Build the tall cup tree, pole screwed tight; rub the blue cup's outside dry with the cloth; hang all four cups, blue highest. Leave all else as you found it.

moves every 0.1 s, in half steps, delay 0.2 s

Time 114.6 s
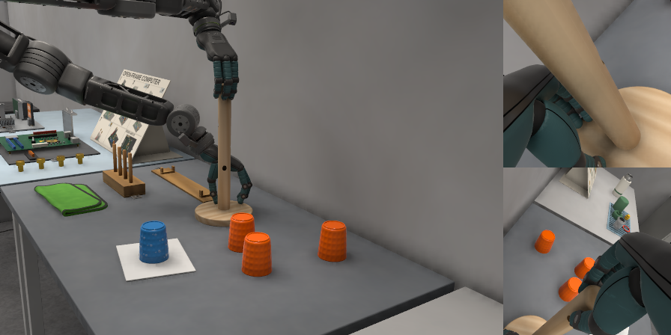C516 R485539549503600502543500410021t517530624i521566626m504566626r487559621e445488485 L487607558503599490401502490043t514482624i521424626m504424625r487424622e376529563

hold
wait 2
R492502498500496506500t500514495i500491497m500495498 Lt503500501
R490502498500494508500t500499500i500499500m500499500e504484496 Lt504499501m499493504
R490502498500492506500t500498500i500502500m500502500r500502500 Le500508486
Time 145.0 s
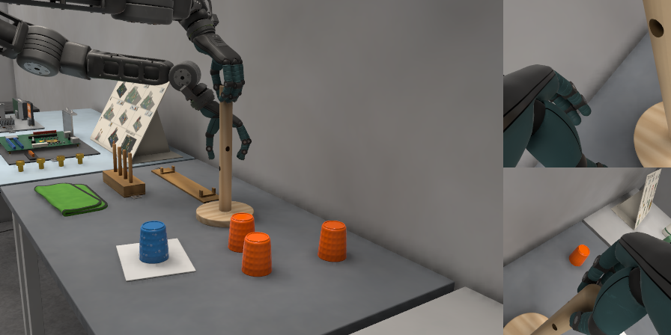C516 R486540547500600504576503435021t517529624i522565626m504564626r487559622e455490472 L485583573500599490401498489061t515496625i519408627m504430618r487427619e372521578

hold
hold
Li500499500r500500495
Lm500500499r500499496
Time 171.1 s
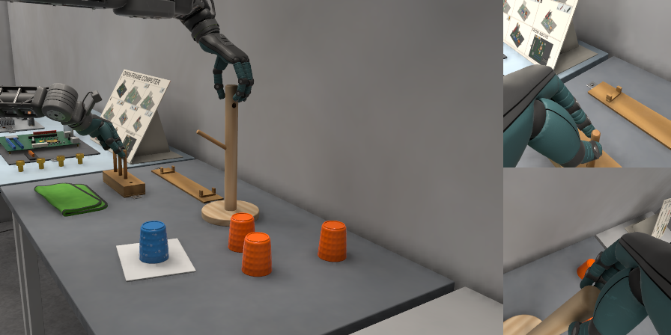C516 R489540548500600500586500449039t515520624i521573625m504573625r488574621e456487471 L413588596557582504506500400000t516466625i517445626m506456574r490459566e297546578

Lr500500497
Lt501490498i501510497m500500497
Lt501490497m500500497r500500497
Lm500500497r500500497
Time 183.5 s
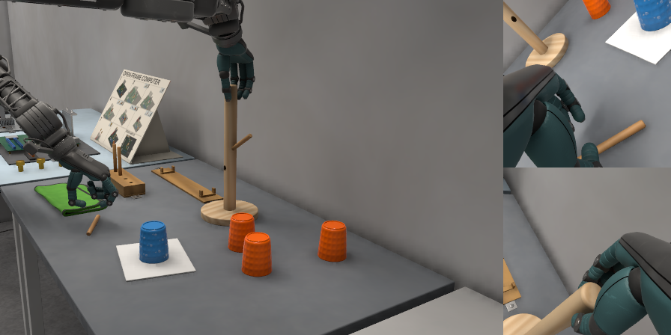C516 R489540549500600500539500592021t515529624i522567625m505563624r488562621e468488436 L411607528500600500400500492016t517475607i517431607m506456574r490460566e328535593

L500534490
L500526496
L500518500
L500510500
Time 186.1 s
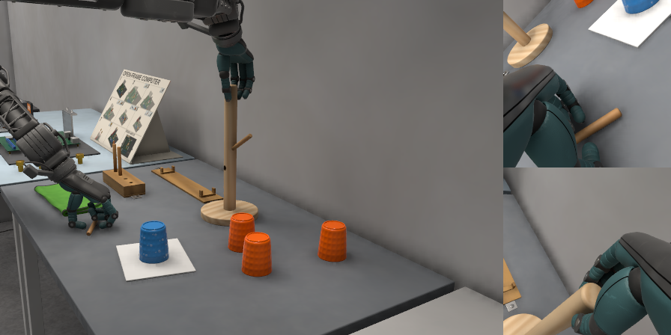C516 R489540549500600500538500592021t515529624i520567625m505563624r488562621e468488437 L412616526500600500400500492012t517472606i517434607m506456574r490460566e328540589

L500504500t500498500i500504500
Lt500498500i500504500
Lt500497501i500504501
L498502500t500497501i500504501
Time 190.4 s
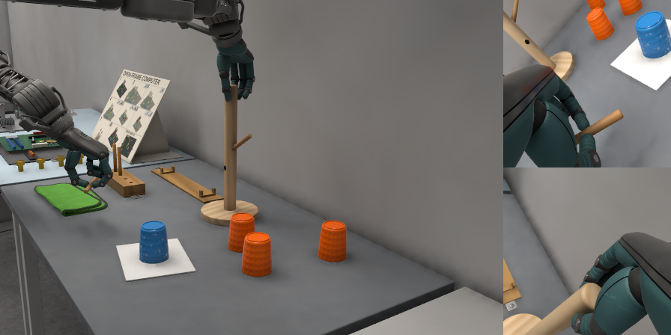C516 R489540549500600500538500592021t515529624i520567625m505563624r488562621e468488437 L413590527504600495400504495000t518465606i519445607m507455564r490458557e325530597

L536460511473512475500
L538472505473512477500
L540478505473512477500e488488508
L540482503473510477500e496496502
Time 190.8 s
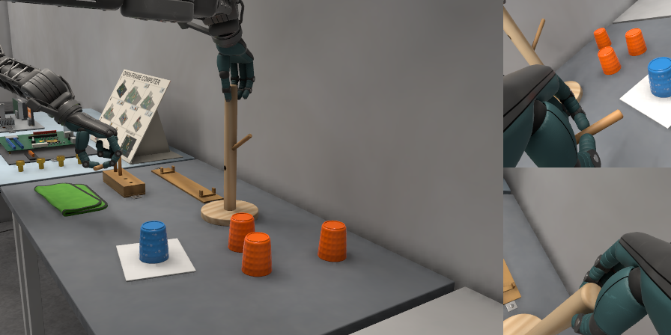C516 R489540549500600500539500592021t515529624i520567625m505563624r488562621e468488436 L421580529519595476402520500000t518465606i519445607m507455564r490458557e319525601

L542482503473510475500
L540482501473510475500
Rt502518495i500486496m500496498 L542482501473512475500
L542484501475512477500
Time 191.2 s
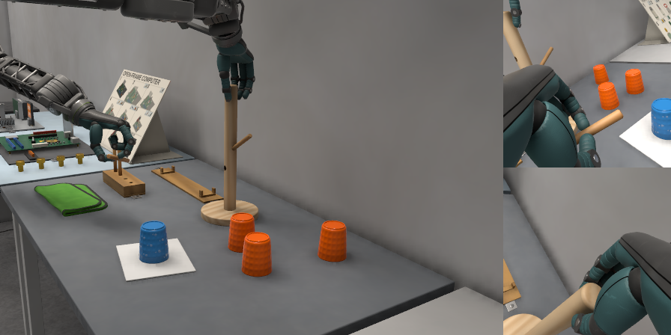C516 R489540549500600500539500592021t515529624i520567625m505563624r488562621e468488437 L430576529532585457407536502000t518465606i519445607m507455564r490458557e319525601

L544482502475512477500
L542484501473510477500
L542484501473510475500
L542486501473512475500
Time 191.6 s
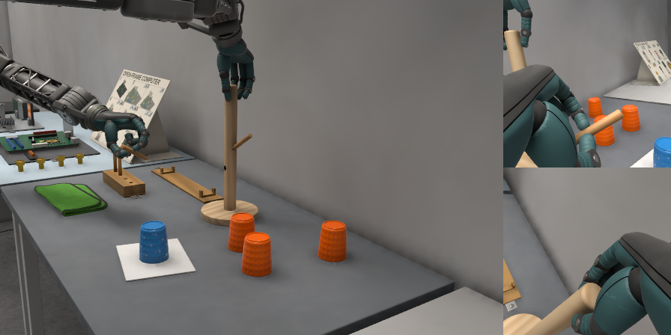C516 R489540549500600500539500592021t515529624i521567625m504563624r488562621e468488437 L439571529540569440414551502000t518465606i519445607m507455564r490458557e323528599

L544484502473512475500
L544484500473510477500
L544484500475510477500
L544486502475510477500
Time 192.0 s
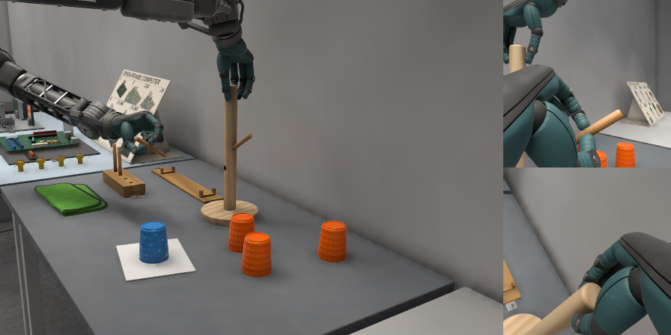C516 R489540549500600500539500592021t514529624i521567625m504563624r488562621e468488437 L448568529545549425424565497000t518465606i519445607m507455564r490458557e331533594

L548490504475510477500
L554502510477510479500
L557514518483508483500
L553524524490504492500
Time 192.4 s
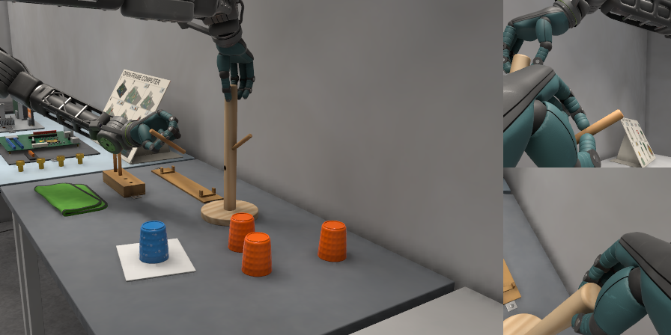C516 R489540549500600500539500592021t514529624i521567625m504563624r488562621e468488437 L457564529545527415435575489000t518465606i519445607m507455564r490458557e344537585

L541530525
L531526523
L523522519
L514512508
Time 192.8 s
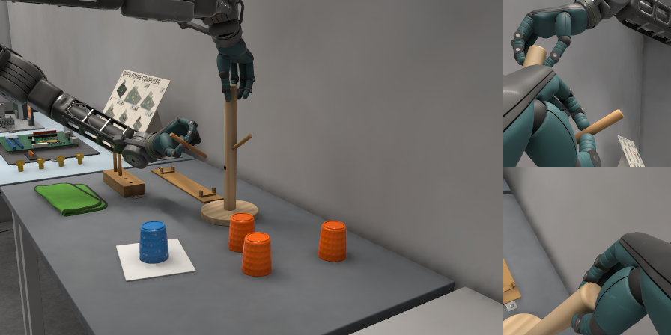C516 R489540549500600500539500592021t514529624i521567625m504563624r488562621e468488437 L467569534544519412439578486000t518465606i519445607m507455564r490458557e357538576

hold
hold
hold
L506504504500500498500
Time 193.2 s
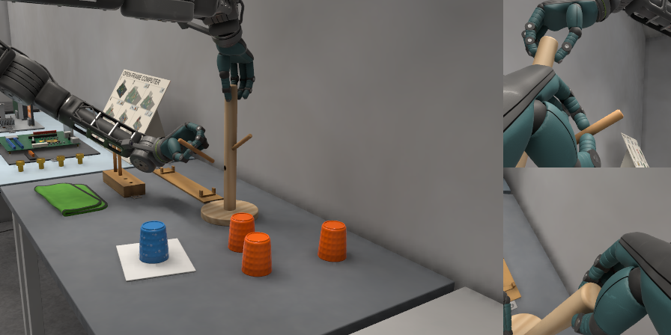C516 R489540549500600500539500592021t514529624i521567625m504563624r488562621e468488437 L469571535544519412439578486000t518465606i519445607m507455564r490458557e359538574

L514508506500502498500
L522512507500504498500
L524514509
L518512509500502498500
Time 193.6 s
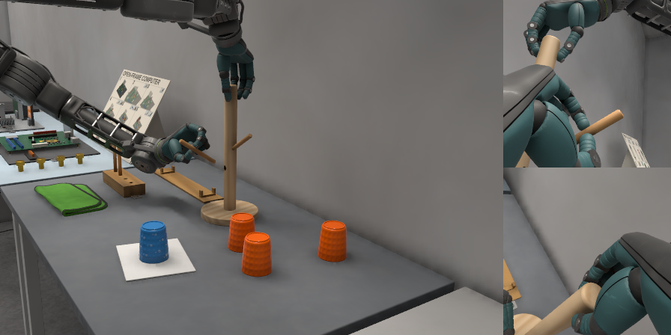C516 R489540549500600500539500592021t514529624i521567625m504563624r488562621e468488437 L471572536544519412440579487000t518465606i519445607m507455564r490458557e365537569

L512508506
hold
hold
hold
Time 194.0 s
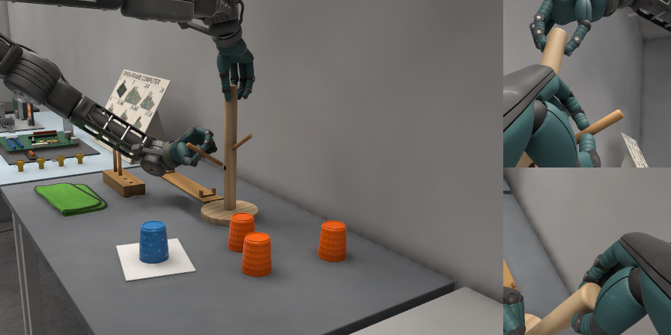C516 R489540549500600500539500592021t514529624i521567625m504563624r488562621e468488437 L474574538543518412440579488000t518465606i519445607m507455564r490458557e373535559

hold
hold
L502502502
Le527490459
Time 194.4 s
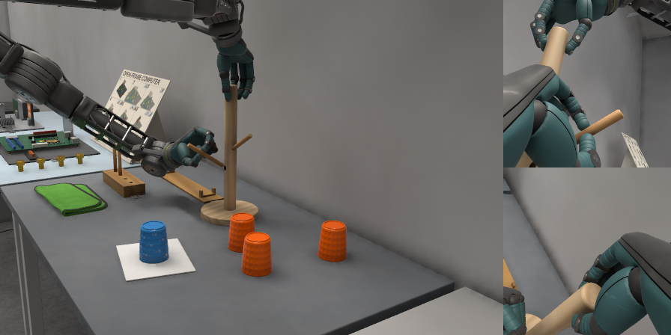C516 R489540549500600500539500592021t514529624i521567625m504563624r488562621e468488437 L474574538543518412440579488000t518465606i519445607m507455564r490458557e373535559

hold
hold
hold
hold
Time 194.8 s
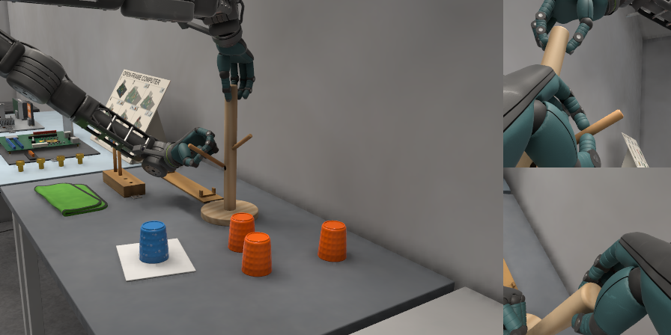C516 R489540549500600500539500592021t514529624i521567625m504563624r488562621e468488437 L475574538543518412440579488000t518465606i519445607m507455564r490458557e377533554

hold
hold
L496498496e464514551
L488490490500498500500
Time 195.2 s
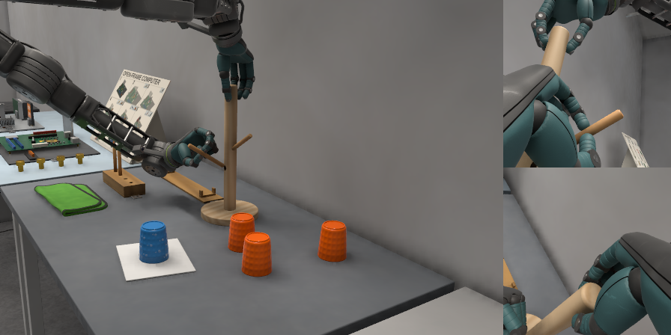C516 R489540549500600500539500592021t514529624i521567625m504563624r488562621e468488437 L475574538543518412440579488000t518465606i519445607m507455564r490458557e377533554

L478482485500492500500
R498500500500498500500 L481480475500484500500
R500500498500490500500 L495486470500474500500
R500500498500480500500 L509494472500466500500
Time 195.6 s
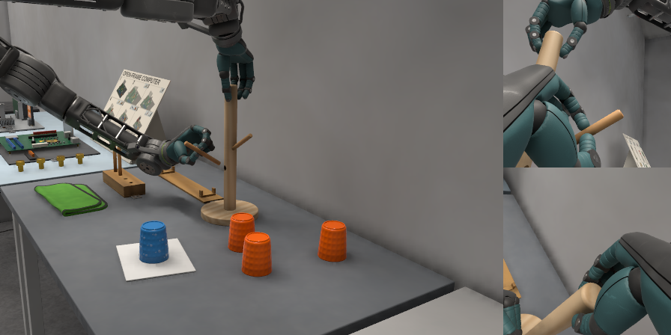C516 R489540549500600500538500592021t514529624i521567625m504563624r488562621e468488436 L472571535548519414441579484000t518465606i519445607m507455564r490458557e362538571

R500500500500472500500 L519498477498462500500
R502500500500466500500 L523500479498460500500
R500502500500464500500 L525502481500460500500
R500502498500466498500t500519494i499484495 L525502485500462500500
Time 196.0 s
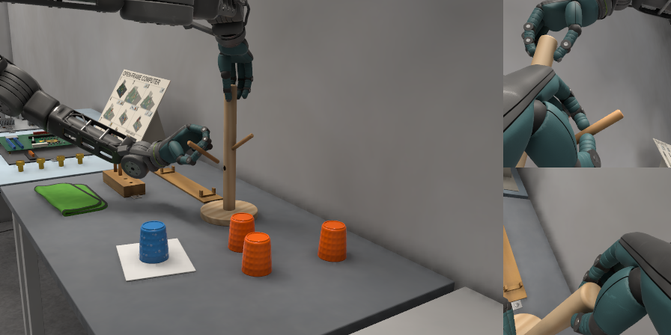C516 R489540549499600500521500598021t516529624i521567625m504563624r488562621e467490437 L476571530568518429447579470000t518465606i519445607m507455564r490458557e352546568

R500502498500466498500t499522492i499482494m500496499 L520502489500468500500
R500502498500466500500t499520493i500483495 L514502490500474500500
R500502500500468500500t498517494i500485495m500497499 L508502496
R500502500500472500500t498520493i500483494m501496498 L504502498500494500500
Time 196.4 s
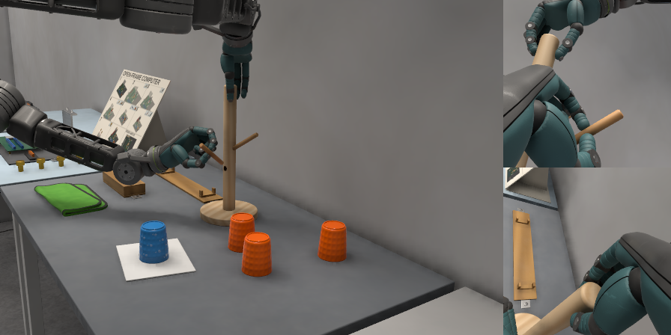C516 R489540548499600500497500600021t517529624i521567625m504562624r488562621e467492439 L481571528582519446455579459000t518465606i519445607m507455564r490458557e349553557

R500502502500482500500t499523492i499482494 L500500502
Rt500526490i499481493m501495498
Rt501523492i499482494
Rt501526490i499481493 L500500500
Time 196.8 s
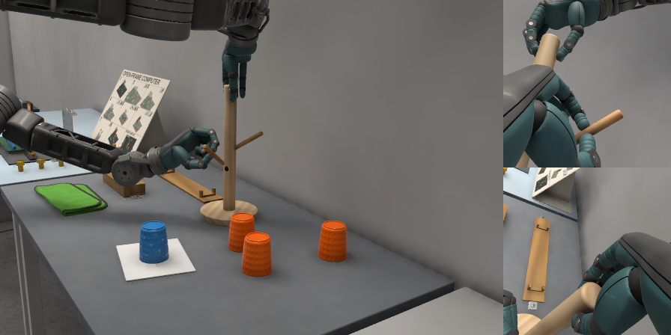C516 R489540549499600501484499599021t515529624i522566625m504563624r488562621e466494441 L481571528583519448456579458000t518465606i519445607m507455564r490458557e348554556

hold
L502502504500502498500
Rm500494498 L502506506498502498500
L504508512498502498500
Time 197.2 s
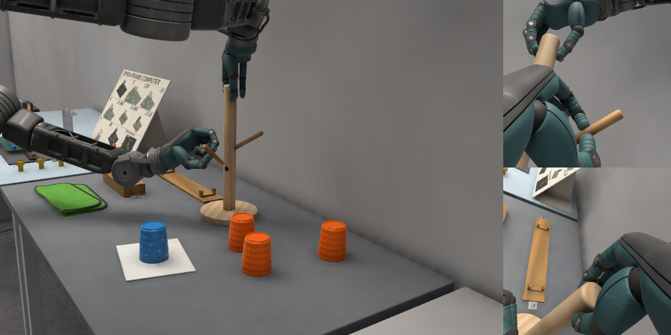C516 R489540549499600501484499599020t515530624i522567625m505563624r488562621e467494441 L481571529583518448456579458000t518465606i519445607m507455564r490458557e349554556

L504512512496504500500
Rt502524492 L504510514
L504508512
L502508508
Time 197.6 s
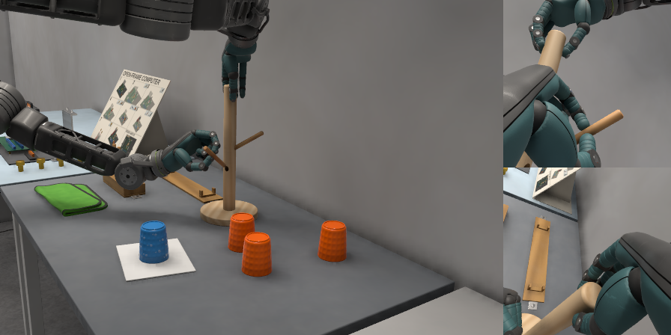C516 R489540549499600501484499599020t514530624i523567625m504563624r488562621e466494441 L482573531582517446456579457000t518465606i519445607m507455564r490458557e352552557

L504506506
hold
hold
L498502500
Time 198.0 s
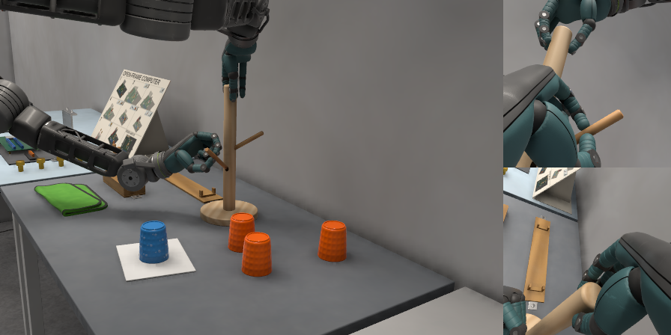C516 R489540549499600501484499599020t514529624i522566625m504563624r488562621e466494441 L483574533582517446456579457000t518465606i519445607m507455564r490458557e353551557

Ri498482494m500495498
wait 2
L502502502
hold
L504504504
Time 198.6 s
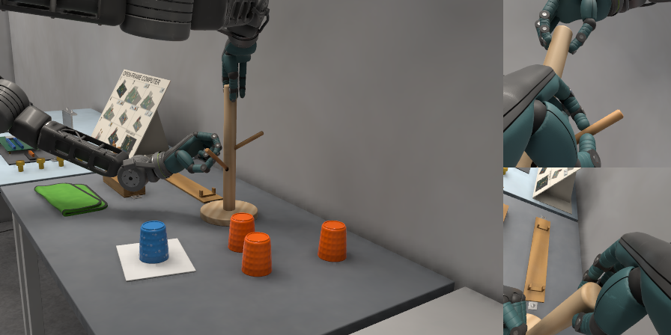C516 R489540549499600501484499599020t514529624i522567625m504563624r488562621e466494441 L483575533582517446456579457000t518465606i519445607m507455564r490458557e353551557

L504506506
Rt503523492 L504506508
L504506508
L502506508
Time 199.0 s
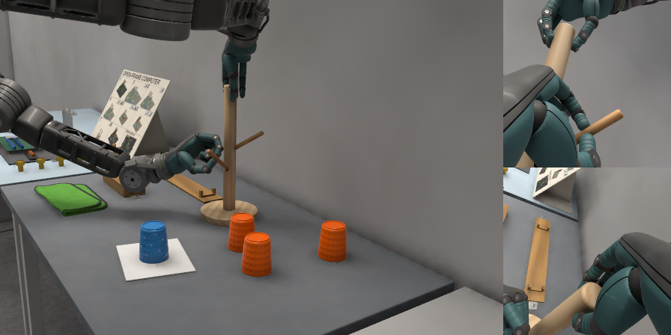C516 R489540549499600501484499599020t514529624i522567625m504563624r488562621e466494441 L483576534582517446456579457000t518465606i519445607m507455564r490458557e355551557

L502504506
hold
hold
hold
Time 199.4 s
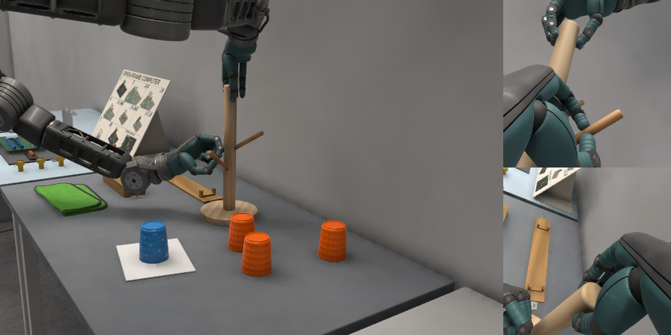C516 R489540549499600501484499599020t514529624i522567625m504563624r488562621e466494441 L484576535582517446456579457000t518465606i519445607m507455564r490458557e356550557

L502502502
L504504506
L504508508
L504508510
L506510512
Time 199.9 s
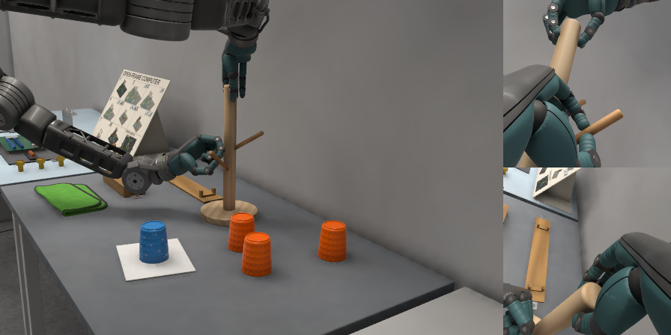C516 R489540549499600501484499599020t514529624i522567625m504563624r488562621e466494441 L484577536582517446456579457000t518465606i519445607m507455564r490458557e357549556

L506510512
L506510512
Rt504524492i498481494m501494498 L506506508
hold
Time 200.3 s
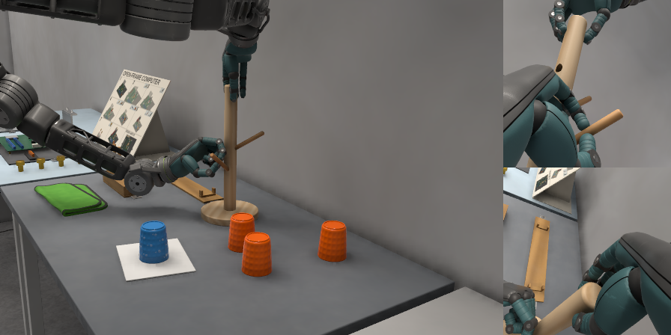C516 R489540549500600501484499599021t514529624i522567625m504563624r488562621e467494441 L485579539582517446456579457000t518465606i519445608m507455564r490458557e359548556

hold
hold
L500500500500500500500
hold
hold
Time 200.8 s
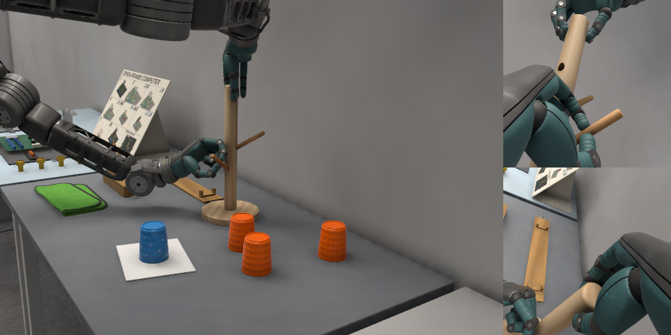C516 R489540549500600501484499599021t514530624i520567625m504563624r488562621e467494441 L485579539583517447456579457000t518465606i519445608m507455564r490458557e360548555

hold
L500500500500500500500
hold
hold
hold
L500500500500500500500
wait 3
Lt502496498r500499500
Rt503522492i500482494 Lt501498499i500502499
Lt500499500i500501500r500501500
Lt500502500i500498500r500501500
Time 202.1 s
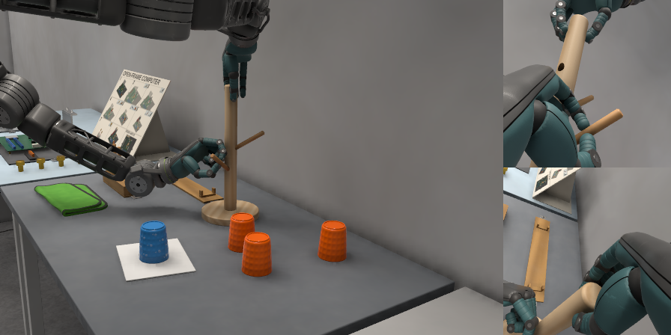C516 R489540549500600501484499599021t514529624i521567625m504563624r488562621e466494441 L485579539583517447457579457000t518465606i519445608m507455564r490458557e360548555

Lt500504501i500496500
Lt499509500i499489500m500500502r500500502
Lt498516500i497481500m500499504r500501505
Lt498512501m500500506r500501506
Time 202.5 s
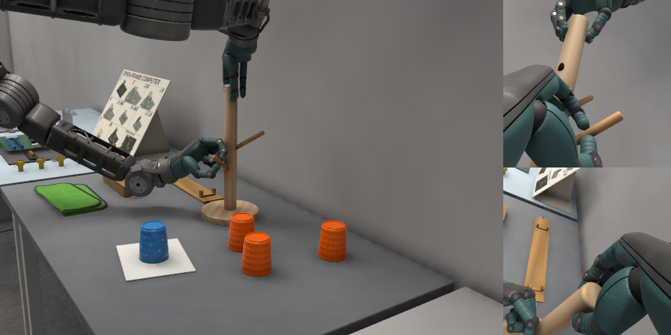C516 R489540549500600501484499599021t514530624i522567625m504563624r488562621e466494441 L485579539583517447457579457007t518469607i518440608m507456564r490459557e360548555

Lt499508500m500501506
Li499493500m499501506r500500504
Lt500501499i499494500r500500505
Li499494500r500500506
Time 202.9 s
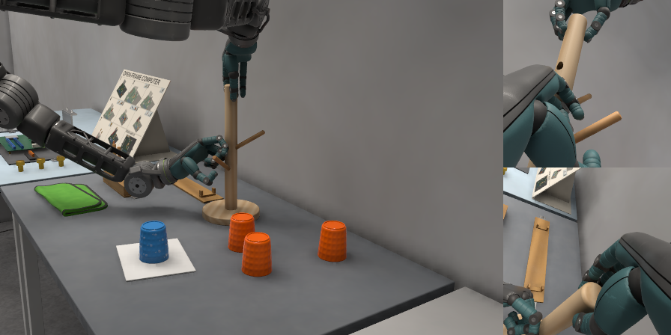C516 R489540549500600501484499599021t514530624i522567625m504563624r488562621e466494441 L485580538583517447457580457026t516482607i517427607m506456572r490460563e360548555

Li499494500m500500501r500499505
hold
Lr499499502
L500494506i499497500
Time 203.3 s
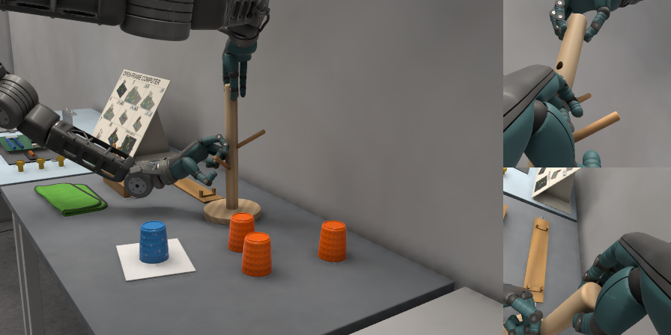C516 R489540549500600501484499599021t514530624i522567625m504563624r488562621e467494441 L485580538583517447457579457028t516482606i516423607m506456574r490460568e359548555

L494492508498504500500i499498500
Rt505522492 L482488511498504502500
L467484515r501500498
L453478514496496504500i499499501r501500497
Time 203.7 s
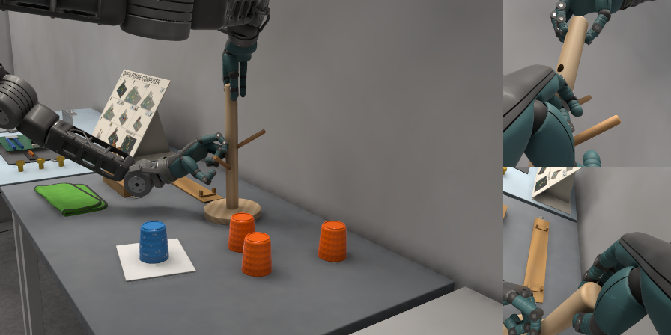C516 R489540549500600501484499599021t514530624i522567625m504563624r488562621e466494441 L484578539583516446456579457028t516482606i516422607m506456574r489460569e357549557

R496504498498500500500 L444464508494490510500i500502500
L438452502490486514500i500503500
L430440504487482518500
L428432504487478518500
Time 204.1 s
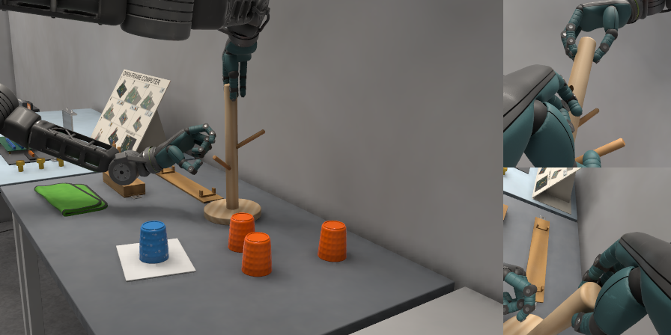C516 R489540549500600501484499599021t515529624i522567625m504563624r488562621e467494441 L473572542584520450454574451028t516482606i516423608m506456574r490460567e338555562

L434436502489480516500
L450450502492484514500
L472470503494490508500
hold
